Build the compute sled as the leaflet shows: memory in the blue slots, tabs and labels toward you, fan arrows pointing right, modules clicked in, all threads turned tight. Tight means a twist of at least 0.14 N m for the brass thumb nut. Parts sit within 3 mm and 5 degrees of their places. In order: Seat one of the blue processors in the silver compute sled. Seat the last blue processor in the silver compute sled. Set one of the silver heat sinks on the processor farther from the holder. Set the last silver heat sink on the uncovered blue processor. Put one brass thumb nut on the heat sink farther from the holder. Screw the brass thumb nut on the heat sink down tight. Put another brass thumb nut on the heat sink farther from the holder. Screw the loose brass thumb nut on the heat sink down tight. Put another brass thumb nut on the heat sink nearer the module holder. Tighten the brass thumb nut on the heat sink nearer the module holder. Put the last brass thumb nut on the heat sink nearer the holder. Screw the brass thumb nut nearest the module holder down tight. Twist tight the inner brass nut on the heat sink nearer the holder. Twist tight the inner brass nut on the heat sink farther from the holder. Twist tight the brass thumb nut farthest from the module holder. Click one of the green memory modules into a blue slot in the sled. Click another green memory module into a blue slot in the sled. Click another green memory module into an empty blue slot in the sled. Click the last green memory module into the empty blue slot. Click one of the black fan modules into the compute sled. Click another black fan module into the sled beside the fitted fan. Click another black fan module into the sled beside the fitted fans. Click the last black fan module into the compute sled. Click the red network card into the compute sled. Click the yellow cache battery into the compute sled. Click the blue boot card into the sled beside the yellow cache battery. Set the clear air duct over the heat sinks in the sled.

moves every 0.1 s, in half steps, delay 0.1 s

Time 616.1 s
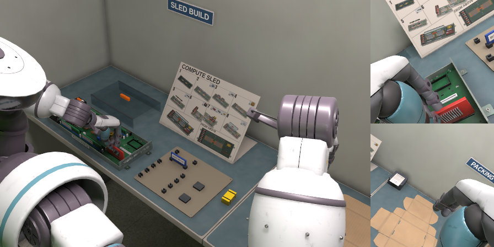C537 R565651402500600499567501574119t521486652i530630654m506630655e527677306 L432765564505600504439506421000t521452654i535433655m508431654e304679562

hold
L497512501
L497516501
L497520501e507500504
L497524501
L497528501t504468486i495516493
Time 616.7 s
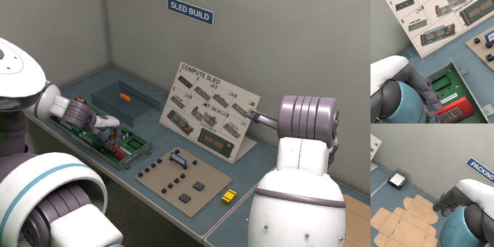C537 R565651401500600499567501574119t521486652i530630654m506630655e527677307 L432766564505600504439507421000t521452653i535434655m508431654e304679562

L497532501
L497536501
L496540502
hold
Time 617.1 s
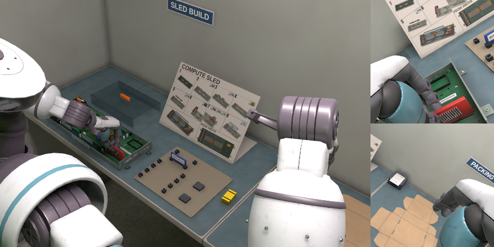C537 R565651401500600499567501574119t521486652i530630654m506630655e527677307 L432766563505600505438507421000t520452653i533433655m508431654e305679562

hold
hold
L495532504
L495524504
